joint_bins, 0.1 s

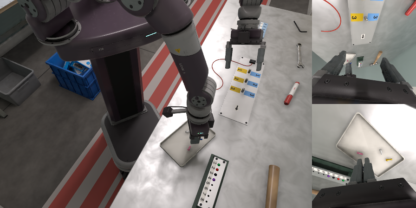R joints -37 59 16 78 -9 22 -22, 447 84 52, 10 0 -99, -92 39 -10, 7. L joints 59 8 63 101 -97 -39 -20, 318 348 152, 56 -29 -78, 77 54 35, 94. Torso joints 788. Camera 674 -161 691, -52 25 -82, 44 90 -1

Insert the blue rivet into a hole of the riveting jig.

131 124 131 131 106 115 112 0 128 128 128 128 128 128 128 255 128
